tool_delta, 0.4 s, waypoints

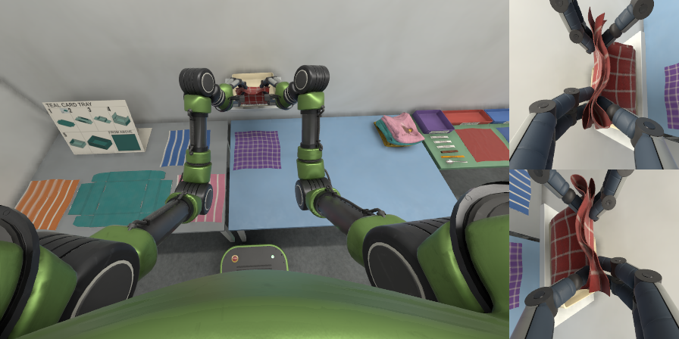R 41 465 610, -54 33 77, -1 -92 39, 1, tips 0 -8 144, 12 9 146, -12 9 146. L -48 465 604, 49 34 80, 1 92 -39, 0, tips 0 9 144, 12 -8 146, -12 -9 145. Base. Camera 1673, 0 88 47, 100 0 0

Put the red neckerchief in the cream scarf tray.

R436581605511500507499t500504498i500496499m500495498 L436418605490500494500t500486493i500512495m500510496 B500500500
